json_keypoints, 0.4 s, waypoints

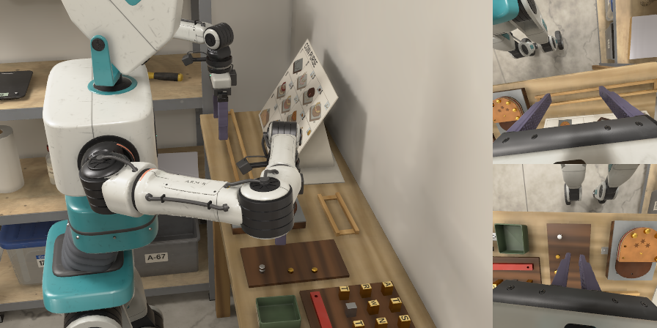R 405 -139 74, 0 1 -100, 18 98 1, 22. L 345 315 127, 0 0 -100, 5 100 0, 120. Base. Camera 102 -1215 957, 17 83 -53, 98 -20 0
{"right": {"points": [404.3, -139.6, 194.2, 400.8, -159.3, 74.1, 408.4, -118.1, 74.4]}, "left": {"points": [344.6, 314.9, 247.4, 348.0, 384.6, 127.2, 341.0, 244.5, 127.7]}, "base": [0.0, 0.0, 0.000]}

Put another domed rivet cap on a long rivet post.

{"right": {"points": [420.4, -190.8, 174.1, 416.9, -211.2, 54.1, 424.5, -170.1, 54.2]}, "left": {"points": [344.6, 314.7, 247.4, 348.0, 384.5, 127.3, 340.9, 244.5, 127.6]}, "base": [-0.1, 0.0, 0.000]}
